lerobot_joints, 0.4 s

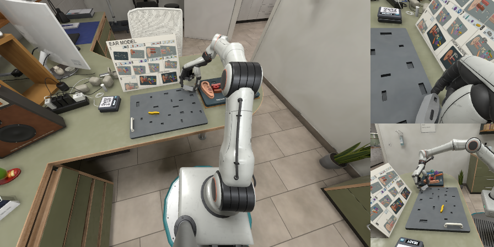R joints 2 44 62 11 95 -97, 693 132 48, -34 12 -93, 44 90 -5, 49, tips 22 18 177, 21 115 178, 9 62 105, -14 57 94, -30 56 84. Torso joints 297. Camera 13 156 602, 56 0 -83, 0 -100 0
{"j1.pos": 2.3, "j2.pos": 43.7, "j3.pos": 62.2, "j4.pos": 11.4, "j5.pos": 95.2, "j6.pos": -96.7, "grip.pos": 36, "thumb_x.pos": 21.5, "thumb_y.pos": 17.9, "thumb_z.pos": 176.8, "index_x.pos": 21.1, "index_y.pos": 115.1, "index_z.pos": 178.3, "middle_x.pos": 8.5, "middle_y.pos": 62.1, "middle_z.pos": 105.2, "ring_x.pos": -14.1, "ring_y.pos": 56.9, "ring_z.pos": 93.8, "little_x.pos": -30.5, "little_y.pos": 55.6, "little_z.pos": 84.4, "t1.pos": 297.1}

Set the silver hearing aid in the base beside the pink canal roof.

{"j1.pos": 2.4, "j2.pos": 43.5, "j3.pos": 61.2, "j4.pos": 10.7, "j5.pos": 96.5, "j6.pos": -96.5, "grip.pos": 24, "thumb_x.pos": 22.3, "thumb_y.pos": 33.6, "thumb_z.pos": 175.7, "index_x.pos": 22.3, "index_y.pos": 101.1, "index_z.pos": 177.1, "middle_x.pos": 9.5, "middle_y.pos": 62.2, "middle_z.pos": 97.2, "ring_x.pos": -14.0, "ring_y.pos": 56.9, "ring_z.pos": 86.6, "little_x.pos": -29.1, "little_y.pos": 56.9, "little_z.pos": 79.1, "t1.pos": 297.1}
